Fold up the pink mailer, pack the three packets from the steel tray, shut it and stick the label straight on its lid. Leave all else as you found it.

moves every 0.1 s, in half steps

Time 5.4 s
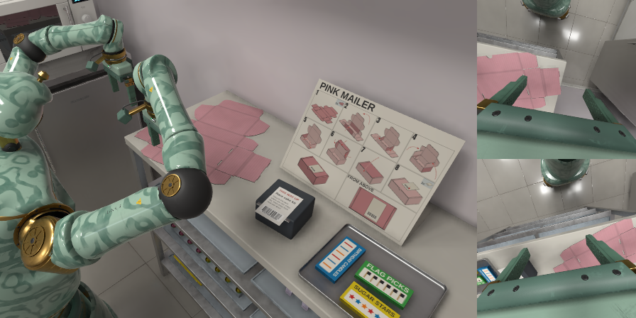C540 R461645425500600500433500574110e482611360 L410651508500600500433500574110e341614519

hold
R498494498 L498494498
R496480498e490476493 L496480498e493468488
R496464498e485456489 L496462498502500498500e487444479
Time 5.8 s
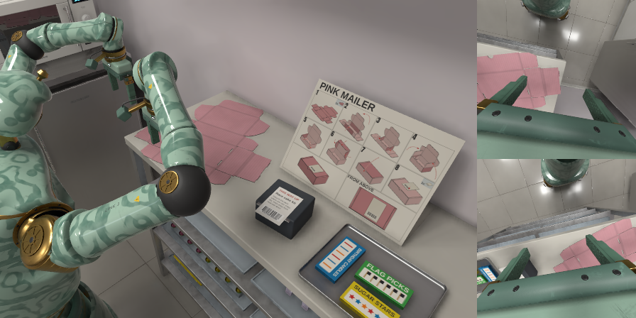C540 R461642425500600500433500574110e481609360 L410648508500600500433500574110e340611518

R494448496502500498500e481444489 L496446496e489434475
R496444496e478442491 L496442496e493436476
R500450500e480448493 L500452500e495444480
R500460500e484454495 L500460500e497452484
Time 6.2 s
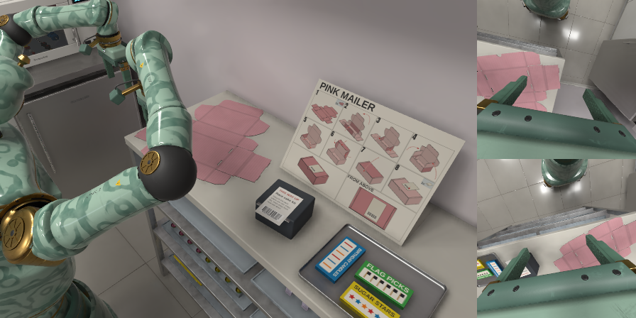C540 R460631425500600500433500574110e476597357 L409637507501600501433500574110e338598513

R500460500e486456495 L500460500e497456486
R500460500e486456495 L500460498e499456486
R500462500e486456497 L500462500500500500500e499458488
R500464500e486456497 L500464502e499458488
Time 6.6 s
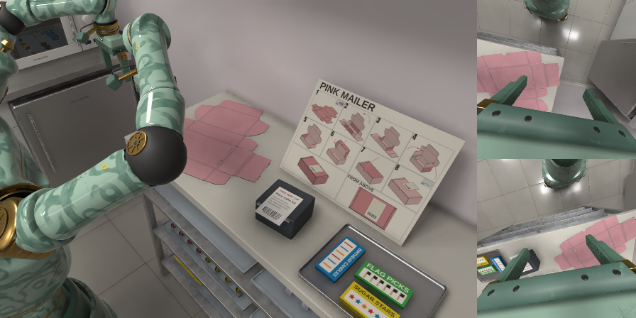C540 R460623425500600500433500574110e473587357 L410628507501600501433500574110e338588510

R500468502e488460497 L502468502e501460488
R502480502500500500500e494470500 L502482500500500500500e502470494
Re498486500 Le502486498
hold
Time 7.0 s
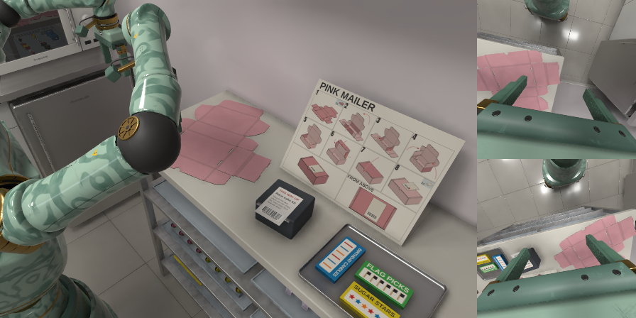C540 R461620425500600500433500574110e472581356 L410625507500600501433500574110e338582508

hold
R498496500500500500500 L498496500500500500500
hold
R498498498 B501500501
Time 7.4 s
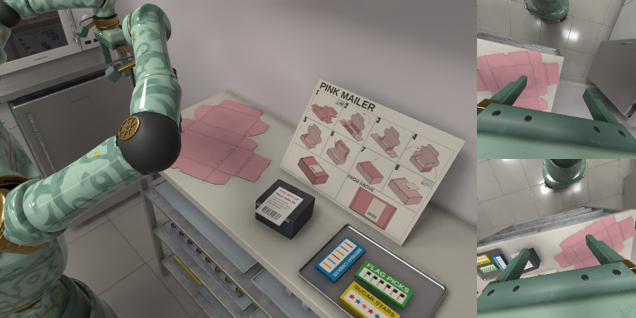C540 R461619425500600500433500574110e472581356 L410625507500600501433500574110e338582508

B504498504
B509497509
L502500500 B513495514
B517494518
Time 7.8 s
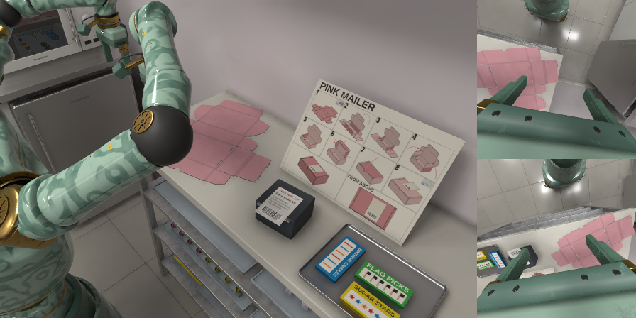C540 R464619430500600500430500572110e476581361 L410625511500600501431500572110e339582509

B520493521
B521492522
B521492523
B521493522
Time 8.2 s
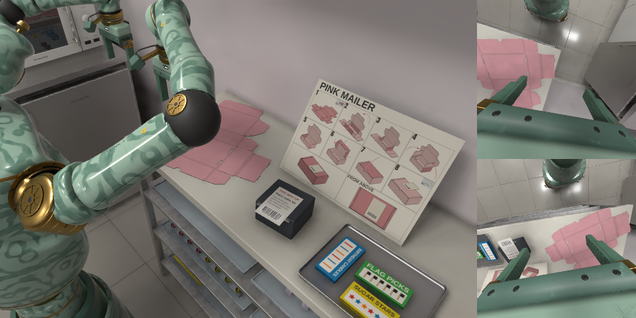C540 R469620440500600500426500568110e486581373 L411625518500600501427500568110e339582512

B519493519
B515494516
B511496512
B506498506
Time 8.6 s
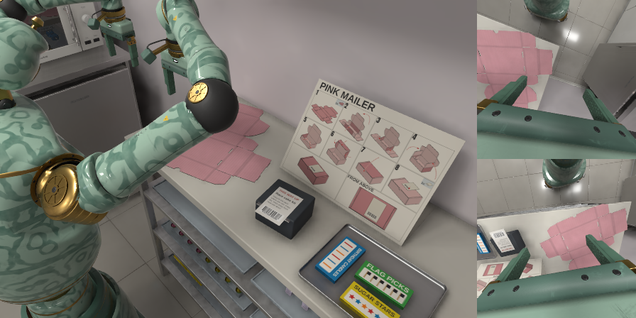C540 R473620449500600500423500564110e493581382 L411625523500600501423500564110e340582514

hold
hold
hold
hold
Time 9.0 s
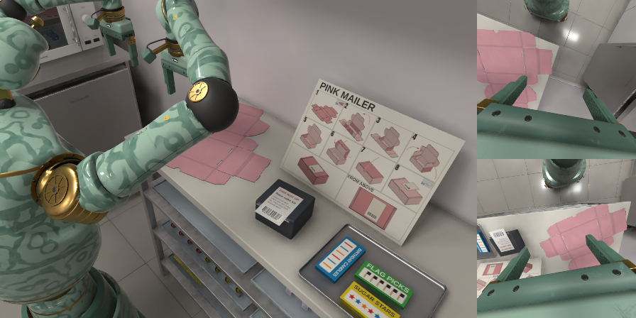C540 R472619449500600500423500564110e493581383 L411625523500600501423500564110e340582514

hold
hold
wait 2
R500500502
R498502504502498500500
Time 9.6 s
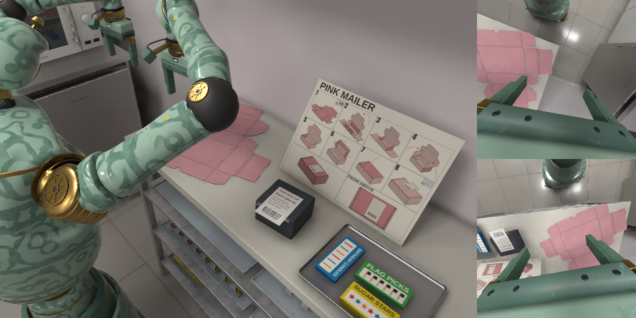C540 R473619449500600500423500564110e493581383 L411625523500600501423500564110e340582514

R498506506504496500500
R497508510506494500500e500500498
R497510514506492500500e498496496
R495510518508490502500
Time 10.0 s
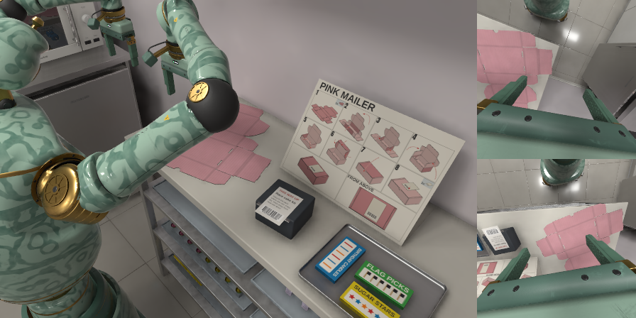C540 R472621451500600503421498561110e493581383 L411625523500600501423500564110e340582514

R493512522510490503500e502504500
R491516524512488503500e502502498
R486516527514486505500e502502498
R484516529516486507500e502502496
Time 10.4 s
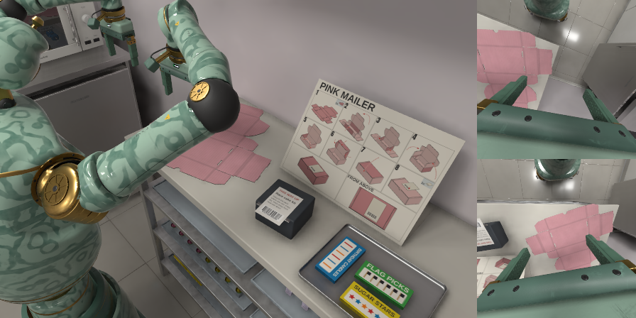C540 R471624456497599510416492553110e494582383 L411625524500600501423500564110e340582514

R482518533518486507500e502504500
R478518537520486507500e504506500
R474518539522486509500e504506498
R470516538523486511500e504506498
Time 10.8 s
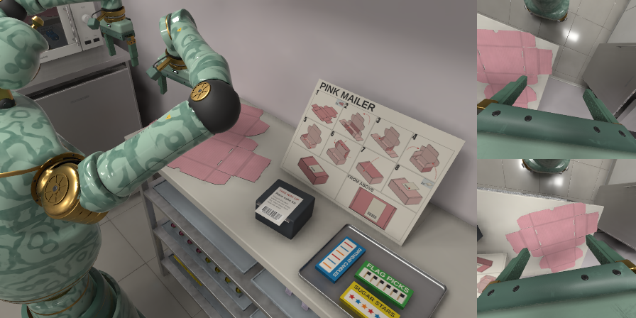C540 R466629465489596524411480541110e494583384 L411625524500600501423500564110e340582514

R466512540525486515500e506510498
R462510542527488518500e506510498
R460508544531490518500e504508500
R456504544531490520500e504506498
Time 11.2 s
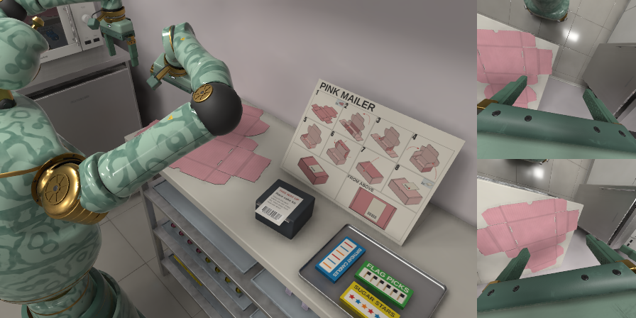C540 R458632474476588541411463527110e495584384 L411625524500600501423500564110e340582514

R456498544533492522500e504506498
R458494544535496524500e506510498
R460488542535498526500e506510498
R462482538535500528500e506510498
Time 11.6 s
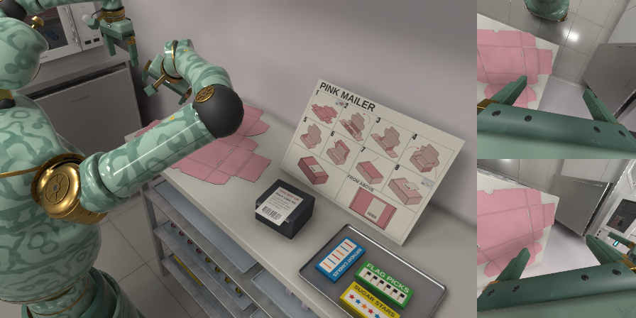C540 R449631484460571559418444512110e495585384 L411625524500600501423500564110e340582514

R468476538537504528500e506510498
R476472537538508530500e506510498
R486468533538512530500e504508498
R496464530536518530500
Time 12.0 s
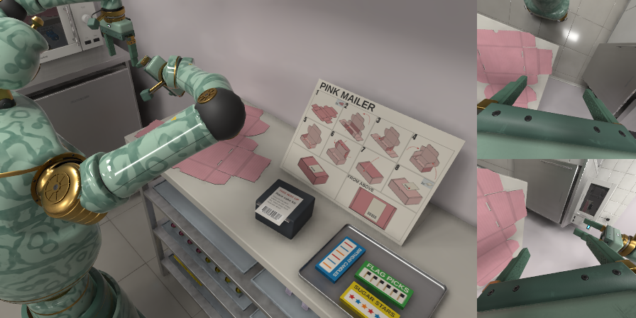C540 R443625492452543576432426498110e496587384 L411625523500600501423500564110e340582514

R509462527536522530500
R521460523536526532500
R535458522532530536500
R553454521527536548500
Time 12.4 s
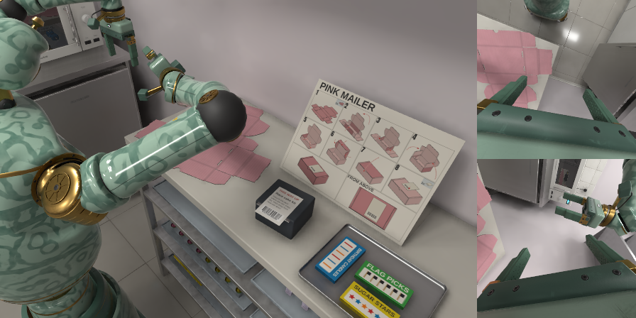C540 R447617497461511592451414489110e497588385 L411625523500600501423500564110e340582514

R575450524522544565500e506514508
R597444525519550589500e501510516
R607446526516548607500e499506520
R605456522518540615500e497506524
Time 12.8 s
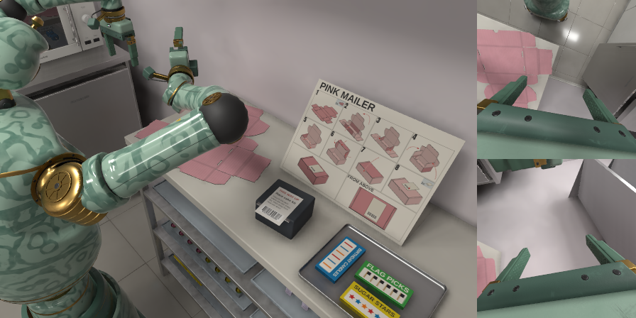C540 R466606503497484599506401484110e497591387 L411625523500600501423500564110e340582514

R599466515522534617500e495502524
R594474511524530615500e495504524
R586480505528526612500e495504522
R580490498534526608500e495504522
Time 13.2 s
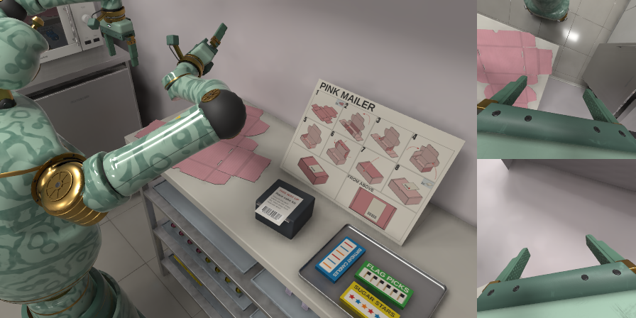C540 R485600506531481593566433465110e497591392 L411625524500600501423500564110e340582514

R574500494538528606500e495506524
R571510490540530602500e495506522
R567518486541532598500e495508524
R561526481543536596500e497512522
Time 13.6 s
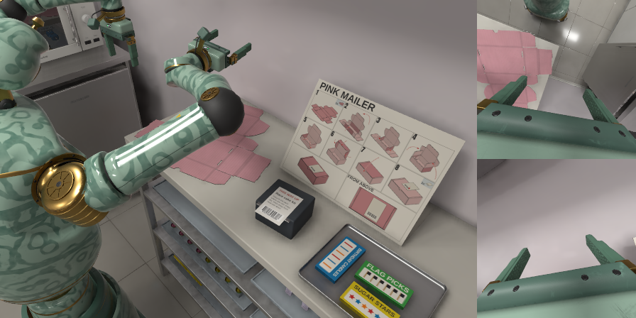C540 R501601504560492579580508440110e496593396 L411625524500600501423500564110e340582514

R555534477543538592500e497510518
R549546475543542588500e499516518
R544552470541546586500e499516518
R534560466540548582500
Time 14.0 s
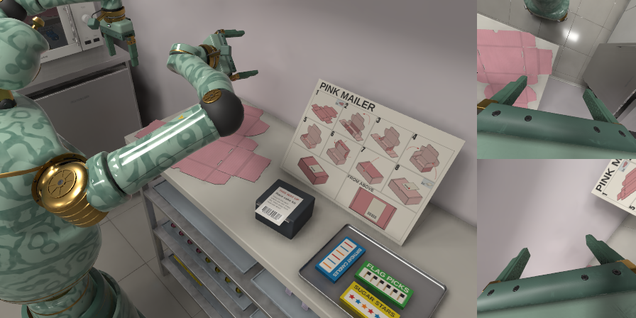C540 R513610499578518560533569436110e496596399 L411625524500600501423500564110e340582514

R526564463538550578500
R520568465532552576500
R512568465528554572500e503528512
R504568462524554567500e505532510
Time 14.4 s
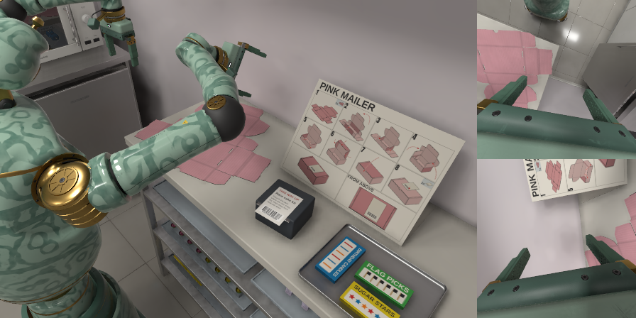C540 R518626491575555536458583462110e496602402 L411625524500600501423500564110e340582514

R498568462519552563500e506530506
R492564462515552559500e506530504
R488558463511550555500e506532504
R484556465507548552500e506534502
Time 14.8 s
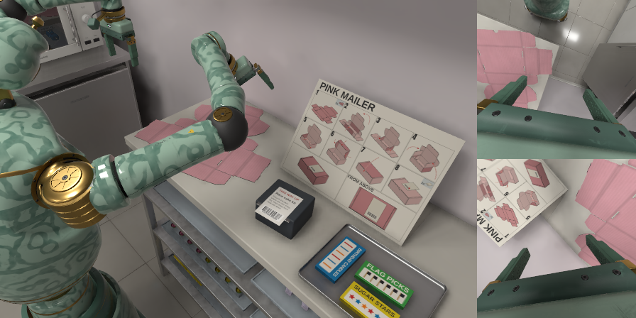C540 R517640483555581519418557496110e498609402 L411625524500600501423500564110e340582514

R482552467503544550500e506534498
R482546469501540546500e504530498
R484540471500536540500e504528498
R483534473498532536500e504526496
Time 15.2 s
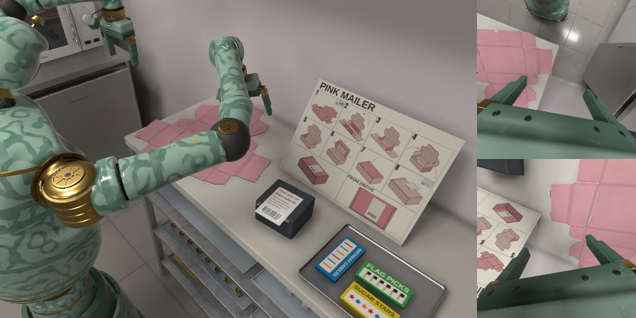C540 R513650476528596507407526525110e499615402 L411625524500600501423500564110e340582514

R485532475496528532500e504526496
R487524479496524528500e502522496
R489518481497520524500e502518496
R491514485497516518500e502512498
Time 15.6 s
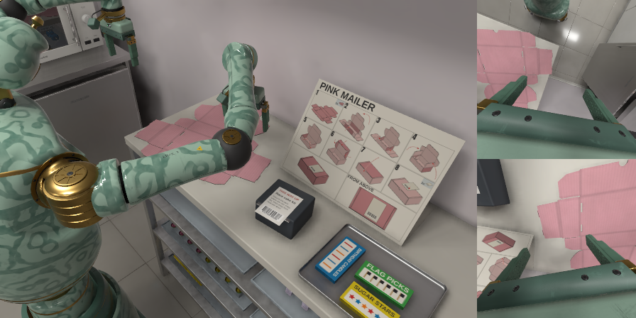C540 R511656472510599502409508541110e500620401 L411625524500600501423500564110e340582514

R493512490497512514500e502510498
R494506492497508510500e500508498
R496502494500504506500
R498500498
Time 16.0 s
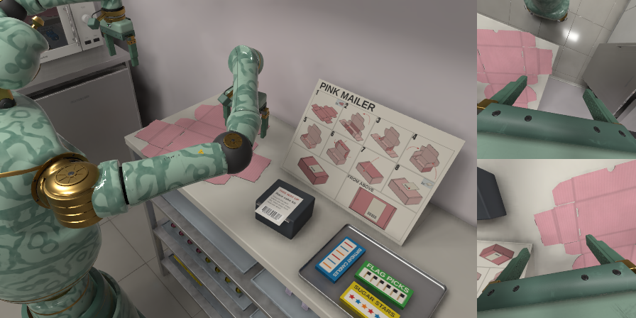C540 R509658470500600500412500548110e500622400 L411625524500600501423500564110e340582514

hold
hold
hold
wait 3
R498498498
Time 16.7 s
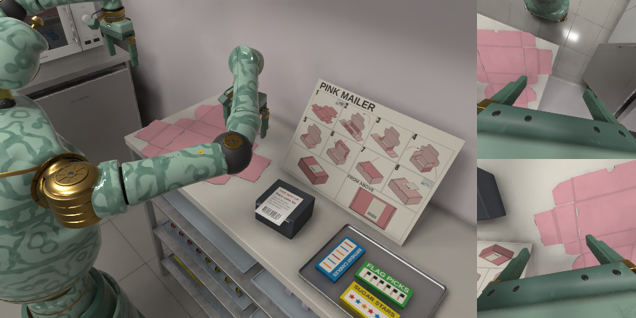C540 R510658470500600500412500548110e500622400 L411625524500600501423500564110e340582514

hold
hold
hold
R509516513504500498479 L516532505502496498483
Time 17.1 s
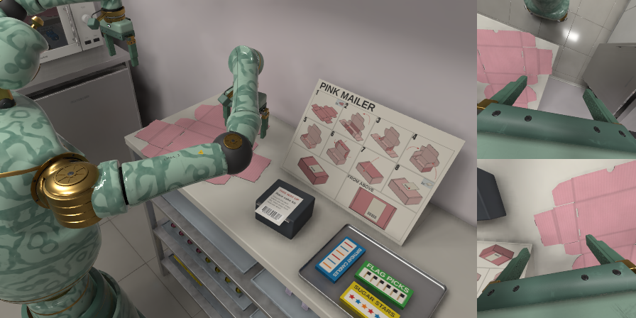C540 R509658469500600500412500548110e500622400 L411625524500600501423500564110e340582514

R519532527508502496460 L535566512506494496462
R524546537510502495460 L547586517508492494500
R526550541510500493460 L549590517508490492475
R526550539512500493467 L547592517508490492500
